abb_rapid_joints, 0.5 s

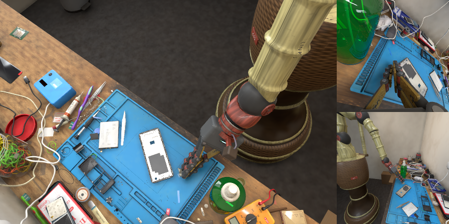R joints -48 6 89 66 -151 28 -59, 486 415 791, 63 36 -69, 78 -36 52, 2. Torso joints 266. Camera 487 560 1475, 5 -44 -90, -99 10 -10
MoveAbsJ [-48.2,5.7,88.8,65.9,-151.1,28.3,-58.7], vmax, fine, tool0;
g_MoveTo 1.8;
Set_torso [266.4];

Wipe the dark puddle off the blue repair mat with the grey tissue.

MoveAbsJ [-47.5,6.3,88.6,65.1,-151.8,27.8,-58.7], vmax, fine, tool0;
g_MoveTo 5.0;
